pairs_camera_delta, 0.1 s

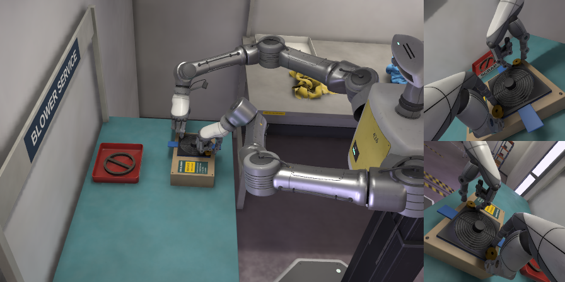R -115 -38 1673, -6 76 65, -12 64 -76, 18, tips 15 26 134, 17 75 135, 7 47 80, -11 43 71. L -15 37 1598, -6 75 65, 100 1 8, 18, tips 15 -27 134, 16 -74 135, 7 -47 80, -11 -44 71. Base. Camera 1162, 6 -75 -65

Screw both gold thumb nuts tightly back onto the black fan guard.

R: position x=-2 y=+0 z=+2 rotation rx=+0.0 ry=+0.1 rz=+0.0 grip=-1 thumb thumb_x=+1 thumb_y=+0 thumb_z=+0 index index_x=+0 index_y=+0 index_z=+0 middle middle_x=+0 middle_y=+0 middle_z=-1 ring ring_x=+0 ring_y=+0 ring_z=+0 | L: position x=-1 y=+0 z=+1 rotation rx=-0.1 ry=+0.1 rz=+0.0 grip=+1 thumb thumb_x=+0 thumb_y=+0 thumb_z=+0 index index_x=+0 index_y=+0 index_z=+0 middle middle_x=+0 middle_y=+0 middle_z=+0 ring ring_x=-1 ring_y=+0 ring_z=+0 | base forward=+0 left=+0 turn_left=+0.0
